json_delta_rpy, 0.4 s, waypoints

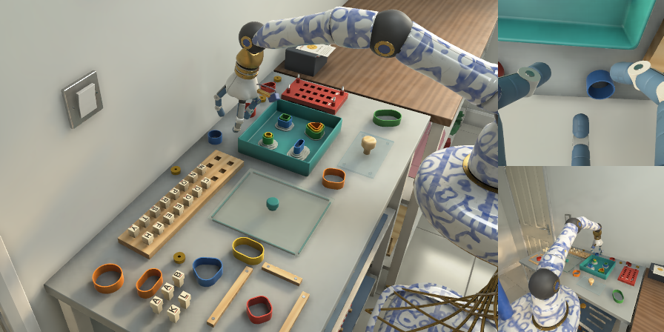R 721 96 73, 20 2 -98, 42 90 10, 62, tips 0 -39 147, 34 19 147, -34 20 147. Base. Camera 129 1099 864, 37 -68 -64, -87 -49 2

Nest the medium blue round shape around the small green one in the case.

{"arm": {"position": {"x": 44.2, "y": 31.6, "z": -24.0}, "rotation": {"roll": 0.2, "pitch": -3.3, "yaw": 3.4}, "thumb": {"thumb_x": 0.0, "thumb_y": 0.7, "thumb_z": 0.0}, "index": {"index_x": 0.3, "index_y": 0.0, "index_z": 0.0}, "middle": {"middle_x": -0.3, "middle_y": 0.0, "middle_z": 0.0}}, "base": {"forward": -0.6, "left": -0.1, "turn_left": 0.0}}
